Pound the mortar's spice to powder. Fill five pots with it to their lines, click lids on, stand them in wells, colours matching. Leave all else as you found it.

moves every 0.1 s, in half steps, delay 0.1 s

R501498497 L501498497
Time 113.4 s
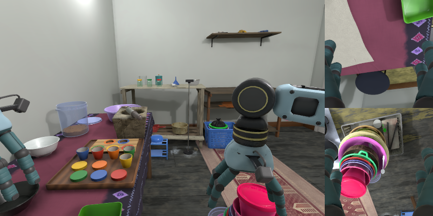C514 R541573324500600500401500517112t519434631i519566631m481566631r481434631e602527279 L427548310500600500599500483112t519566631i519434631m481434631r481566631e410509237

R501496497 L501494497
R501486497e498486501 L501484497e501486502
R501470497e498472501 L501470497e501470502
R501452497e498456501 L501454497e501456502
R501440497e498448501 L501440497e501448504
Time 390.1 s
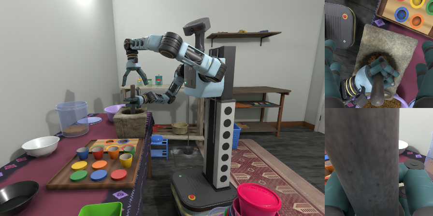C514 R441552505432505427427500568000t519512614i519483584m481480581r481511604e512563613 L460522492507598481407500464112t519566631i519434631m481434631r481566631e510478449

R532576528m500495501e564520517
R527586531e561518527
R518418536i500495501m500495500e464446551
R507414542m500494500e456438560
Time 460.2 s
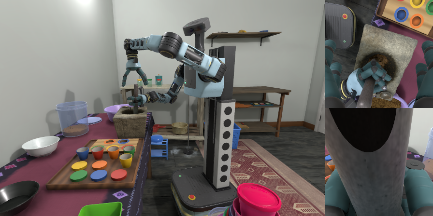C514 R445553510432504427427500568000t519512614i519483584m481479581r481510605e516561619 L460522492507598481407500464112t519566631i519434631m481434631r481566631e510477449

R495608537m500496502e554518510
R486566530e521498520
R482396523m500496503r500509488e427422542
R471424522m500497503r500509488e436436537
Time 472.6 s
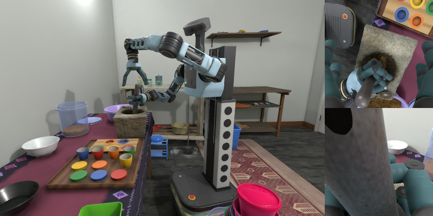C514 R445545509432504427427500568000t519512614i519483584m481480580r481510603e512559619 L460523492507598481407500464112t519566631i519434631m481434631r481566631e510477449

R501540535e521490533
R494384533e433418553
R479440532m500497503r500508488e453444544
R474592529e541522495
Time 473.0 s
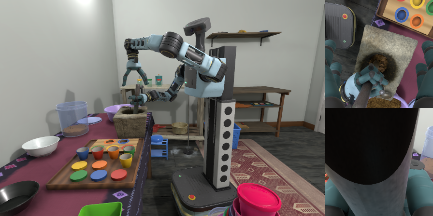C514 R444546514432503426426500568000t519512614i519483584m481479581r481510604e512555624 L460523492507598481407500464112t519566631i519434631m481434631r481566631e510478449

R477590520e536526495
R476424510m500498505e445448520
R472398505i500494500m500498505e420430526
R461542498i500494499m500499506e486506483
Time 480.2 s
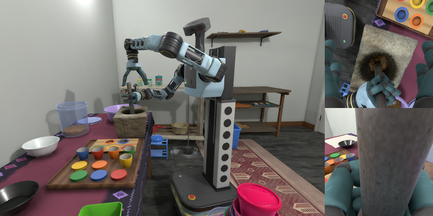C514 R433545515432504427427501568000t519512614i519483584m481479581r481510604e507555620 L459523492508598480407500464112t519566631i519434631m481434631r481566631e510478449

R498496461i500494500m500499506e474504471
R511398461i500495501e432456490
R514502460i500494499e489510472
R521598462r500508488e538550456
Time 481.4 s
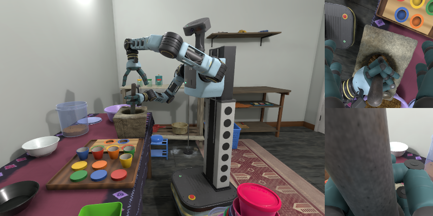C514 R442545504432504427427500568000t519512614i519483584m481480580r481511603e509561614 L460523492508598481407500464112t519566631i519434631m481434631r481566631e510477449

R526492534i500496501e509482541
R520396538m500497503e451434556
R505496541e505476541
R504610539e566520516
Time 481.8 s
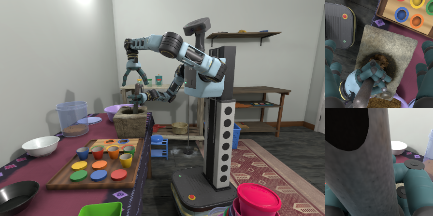C514 R445545510432504427426500568000t519512614i519483584m481480580r481511603e512558620 L460523492507598481407500464112t519566631i519434631m481434631r481566631e510478449

R494524533m500496503e510482532
R490356528e413404551
R488324523r500508488e394390551
R500368513e421414534
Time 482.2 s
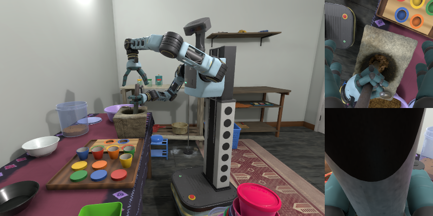C514 R443543515432503427427501568000t519512614i519483584m481479581r481510604e509552625 L460523491507598481407500464112t519566631i519434631m481434631r481566631e510478449

R508442504r500508488e463456516
R508474499506500498500m500497504e481480506
Re490488503
Re490490503
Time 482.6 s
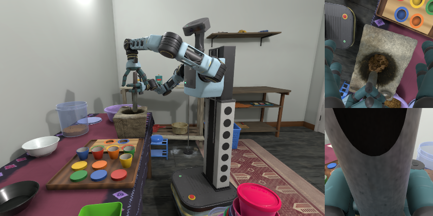C514 R443533516432504426426500568000t519512614i519483584m481479581r481510604e506548626 L460523492507598480407500464112t519566631i519434631m481434631r481566631e510478449

Rm500498505e490490503
Re493490504
Re493490504
Rm500499506e493488504
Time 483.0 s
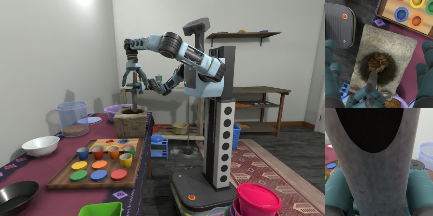C514 R443533516432504426426500568000t519512614i519483584m481479581r481510604e506548626 L459523492508598480407500464112t519566631i519434631m481434631r481566631e510478449

R496564501e523522499
R482692508503500497500e589584471
R476702512e594588466
R475538508e499502498
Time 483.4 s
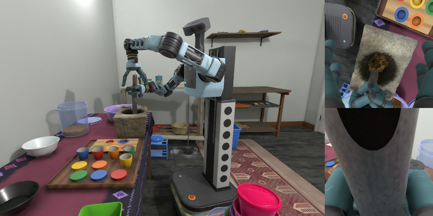C514 R440548516432504426426501568000t519512614i519483584m481480581r481510604e516559622 L460523492507598480407500464112t519566631i519434631m481434631r481566631e510478449

R477388501506500498500m500499506e416424525
R467480494i500494499m500499506e450474501
R469610487e514538460
R478550478i500495501r500508488e487514473
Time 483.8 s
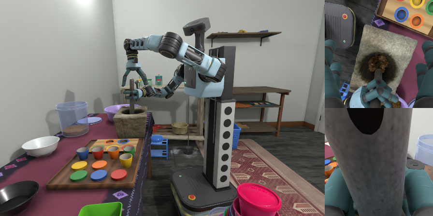C514 R435548516432504426426500568000t519512614i519483584m481480581r481510604e512557621 L459523492508598480407500464112t519566631i519434631m481434631r481566631e510478449

R488392470m500499506e418436499
R491444467i500494499e442468489
R494590462e517544448
R507564462i500494500e505532463
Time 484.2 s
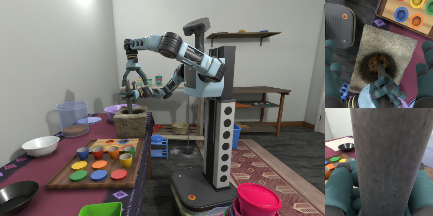C514 R431546512432504427426500568000t519512614i519483584m481480581r481510604e507557617 L459523492508598480407500464112t519566631i519434631m481434631r481566631e510478449

R520410464i500494499m500498505r500508488e442460489
R526444464r500508488e464478493
R531586467e544548461
R538562475m500497504e529534480
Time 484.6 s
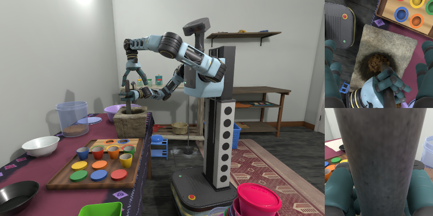C514 R433546506432504426426500568000t519512614i519483584m481480580r481511603e506559613 L459523492508598480407500464112t519566631i519434631m481434631r481566631e510477449

R546406487i500495501e459464509
R547444495i500494499m500497504e481478521
R546588500e566540496
R544560511i500494500m500497503e545522515
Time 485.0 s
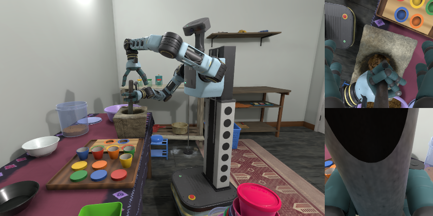C514 R439547503432505427426500568000t519512614i519483584m481480580r481511603e509561612 L459523492508598480407500464112t519566631i519434631m481434631r481566631e510478449

R541400523i500495501e464450539
R533440529i500496501e482460548
R527584531m500496503e569522518
R520570536m500496502e550510530
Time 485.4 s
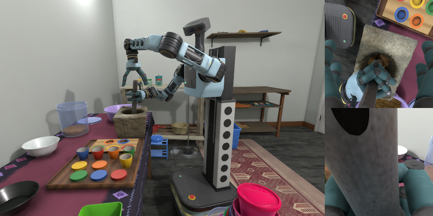C514 R444547507432504427426500568000t519512614i519483584m481480580r481511603e512560617 L459523492508598481407500464112t519566631i519434631m481434631r481566631e510477449

R508404539i500495501e456432552
R498424540m500496502e458438553
R489574537i500496501e544512513
R489598531e544518511
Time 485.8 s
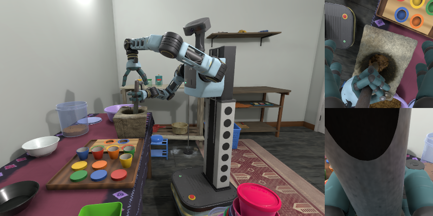C514 R444546513432504426426500568000t519512614i519483584m481479580r481510604e514557623 L459523492508598481407500464112t519566631i519434631m481434631r481566631e510478449

R482444523m500497503e456442533
R477394520m500497504r500508488e419412543
R464518518e485488505
R470618510m500498505e539546471
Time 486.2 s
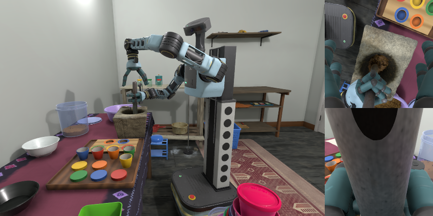C514 R440545516432504426426500568000t519512614i519483584m481479580r481510604e511553625 L459523492508598481407500464112t519566631i519434631m481434631r481566631e510478449

R473516496e486504488
R477372488i500495501m500499506
R476418485i500494499
R479564481
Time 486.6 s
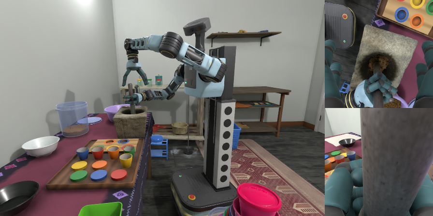C514 R434545516432503427427501568000t519512614i519483584m481479581r481510604e507552623 L459523492508598480407500464112t519566631i519434631m481434631r481566631e510478449

R487650479i500495501
R493498471m500499507r500508488
R503382463i500494500
R504480459i500494499m500500507
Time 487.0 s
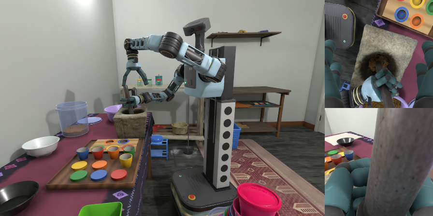C514 R431553512432505427426501568000t519512614i519483584m481480581r481510604e507557617 L460522492507598480407500464112t519566631i519434631m481434631r481566631e510478449

R514594458e537554446
R524512465r500508488e501518470
R534396470m500499506r500508488e452468494
R536488476r500508488e503506489
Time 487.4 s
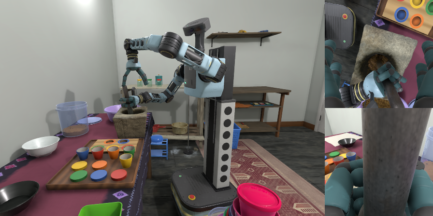C514 R433553506432505427427500568000t519512614i519483584m481480580r481511603e507560612 L460522492507598480407500464112t519566631i519434631m481434631r481566631e510478449

R544598480m500498505e561548474
R544512492i500494500e517512501
R547394504m500497504e460460526
R542486512i500494499e512494524
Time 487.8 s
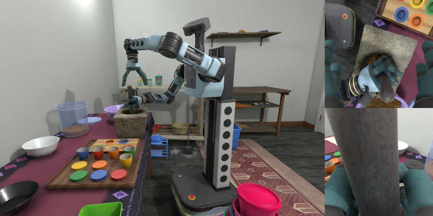C514 R439553503432505427427500568000t519512614i519483584m481480580r481511603e509562611 L460522492507598480407500464112t519566631i519434631m481434631r481566631e510478449

R543598518m500497503e575532510
R534510527i500495501e519494534
R527352531i500496501m500496503e429428548
R516320524e405414543
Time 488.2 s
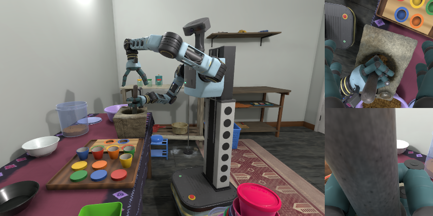C514 R444553507432505427427500568000t519512614i519483584m481480580r481511603e513562616 L460522492507598481407500464112t519566631i519434631m481434631r481566631e510478449

R516376512m500496502e431436526
Re468468510
R508476499
hold
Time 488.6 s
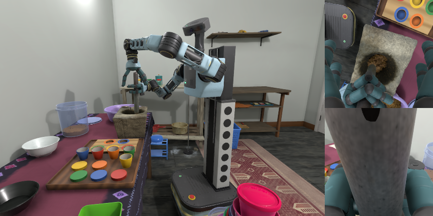C514 R446533509432504426426500568000t519512614i519483584m481480580r481510603e505555619 L460523492508598480407500464112t519566631i519434631m481434631r481566631e510477449

hold
R501624510e569544505
R503732522e636580492
R502634531e574530520
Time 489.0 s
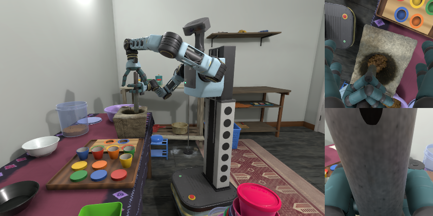C514 R445541509432504426426500568000t519512614i519483584m481480580r481510603e514561618 L460523492507598481407500464112t519566631i519434631m481434631r481566631e510478449

R498424534e453434549
R490430533e447438551
R479580532e529510505
R478602524m500496503e532518502
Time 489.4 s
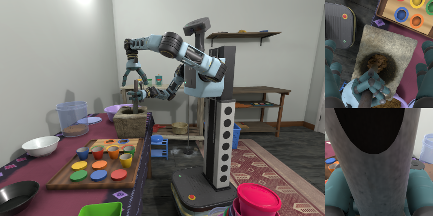C514 R443545515432504426426500568000t519512614i519483584m481479580r481510604e515558623 L459523492508598480407500464112t519566631i519434631m481434631r481566631e510478449

R475444512e447448523
R473392507i500495500m500497503r500508488e412420533
R463524502i500494499m500497504e479496492
R470608493m500498504e517536467
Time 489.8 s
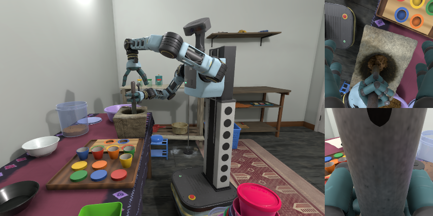C514 R438544517432504426426500568000t519512614i519483584m481479580r481510604e511554624 L459523492508598480407500464112t519566631i519434631m481434631r481566631e510478449

R477496482i500495501m500498505e464486486
R486386475i500494500e418440499
R481488468i500494499m500499506e470500472
R490604463e524552444
